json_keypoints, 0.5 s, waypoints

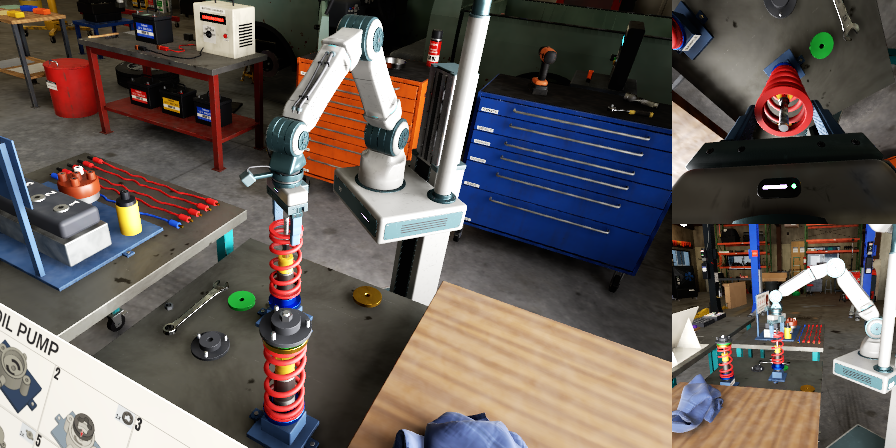R 487 343 282, -1 1 -100, 14 -99 -1, 76. Base. Camera 773 1217 868, -36 -77 -52, -92 38 7
{"arm": {"points": [487.8, 341.9, 402.2, 480.1, 390.2, 282.6, 493.9, 295.2, 281.8]}, "base": [0.0, 0.0, 0.000]}

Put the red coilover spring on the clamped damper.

{"arm": {"points": [487.7, 341.2, 377.6, 480.6, 384.0, 257.8, 492.9, 299.8, 257.3]}}
